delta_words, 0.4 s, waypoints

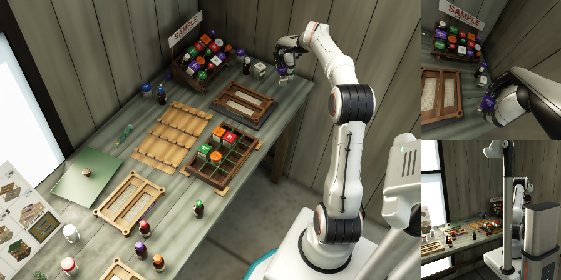R 288 1114 1248, 0 100 0, -29 0 96, 35, tips 21 38 177, 34 94 178, 9 94 178, -15 61 80, -31 60 73. Base. Camera 1288, -1 78 62, 100 1 0

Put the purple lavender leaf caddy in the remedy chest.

R left 93 up 4 near 120 ccw 12 close 15t502517496i499492498m500491497r500501500l501500500 B500500500
